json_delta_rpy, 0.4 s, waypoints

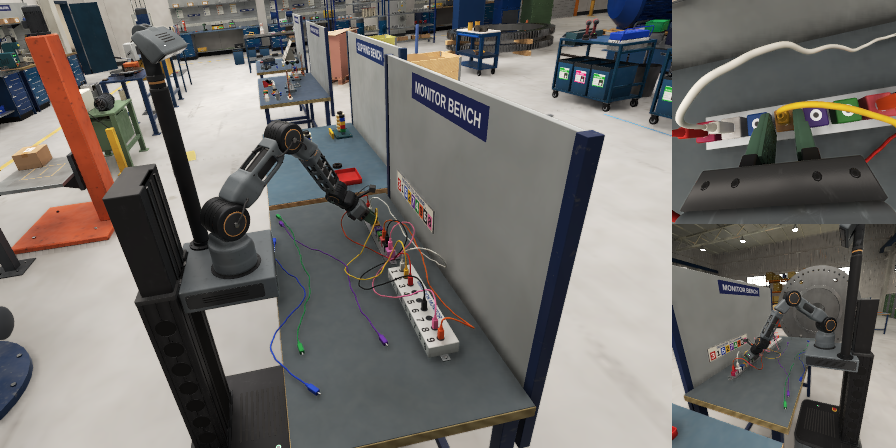R 574 258 63, 71 -1 -71, -1 -100 0, 24. Base. Camera 233 -1137 853, 12 86 -49, 98 -18 -8

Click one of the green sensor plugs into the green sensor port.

{"arm": {"position": {"x": -49.9, "y": 34.2, "z": 70.2}, "rotation": {"roll": 21.3, "pitch": 8.0, "yaw": -5.7}}}
